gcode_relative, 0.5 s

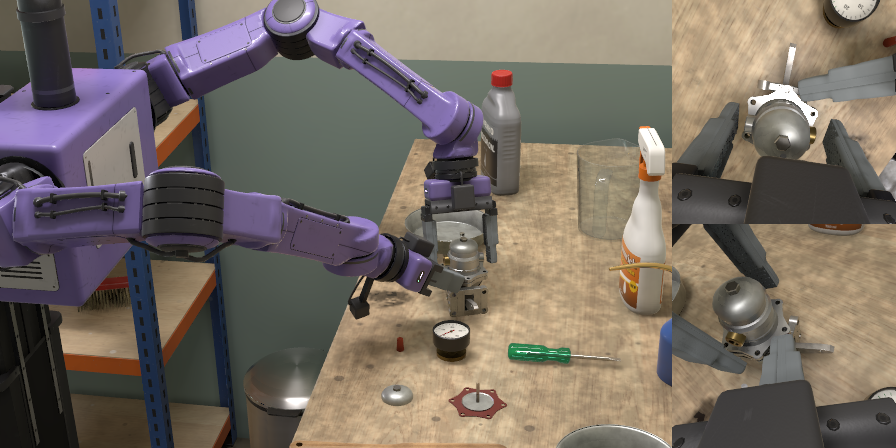R 616 72 64, 62 57 -53, 67 -74 0, 0. L 625 120 81, 11 -31 -94, -94 -34 1, 82. Camera 789 -1416 878, -21 88 -43, 98 21 -4

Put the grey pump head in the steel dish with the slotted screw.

T1 G91 G1 X-0.1 Y0.1 Z0.0 A0.0 B0.0 C0.0 S0.1
T2 G91 G1 X-0.4 Y-0.5 Z-0.5 A0.0 B-0.1 C0.4 S41.8
